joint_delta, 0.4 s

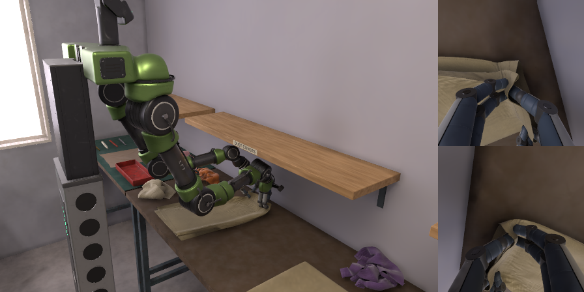R joints -13 20 78 16 -53 161, 661 -53 829, 10 9 -99, -87 -47 -13, 0, tips 0 0 143, 12 12 144, -12 11 146. L joints -11 19 80 17 -54 159, 659 69 830, 10 -9 -99, 87 -47 13, 0, tips 0 2 144, 12 -12 144, -12 -8 148. Torso joints 628. Base. Camera -244 -1159 1607, 48 81 -33, 86 -51 0

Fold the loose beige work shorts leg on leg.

R500492514500505498501t500518489i500490496m500481491 L499491514498506499500t500480488i500509496m500524488
